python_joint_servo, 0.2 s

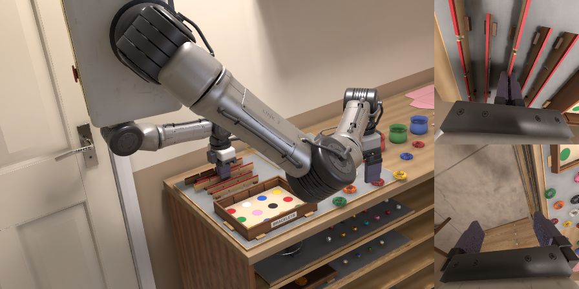R joints 41 15 -55 81 41 -95 48, 526 -78 225, 0 0 -100, 0 100 0, 94. L joints -12 10 12 91 13 -82 0, 303 382 44, 0 0 -100, 21 -98 0, 2. Torso joints 602. Base. Camera -104 -1057 864, 24 87 -43, 94 -31 -11
right.servo_j([0.708, 0.264, -0.964, 1.414, 0.708, -1.662, 0.842])
right.gripper.move(0.094)
left.servo_j([-0.208, 0.182, 0.217, 1.589, 0.221, -1.424, 0.000])
left.gripper.move(0.002)
torso.move(0.602)
base.move(0.000, 0.000, 0.000)

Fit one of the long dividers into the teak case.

right.servo_j([0.709, 0.267, -0.964, 1.415, 0.708, -1.663, 0.841])
left.servo_j([-0.222, 0.165, 0.201, 1.732, 0.204, -1.543, 0.043])
left.gripper.move(0.000)
